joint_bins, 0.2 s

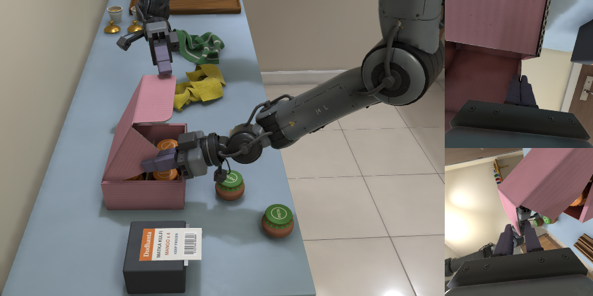R joints 57 19 -115 55 -11 58 -50, 411 13 238, -37 87 -33, 5 -34 -94, 26. L joints -16 5 -28 67 39 18 21, 404 206 134, 95 15 -27, -15 99 2, 6. Torso joints 748. Base. Camera 147 880 754, 12 -77 -63, -99 -16 1

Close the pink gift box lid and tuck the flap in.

132 138 131 136 124 127 133 162 128 128 128 128 128 128 128 0 128 128 128 128
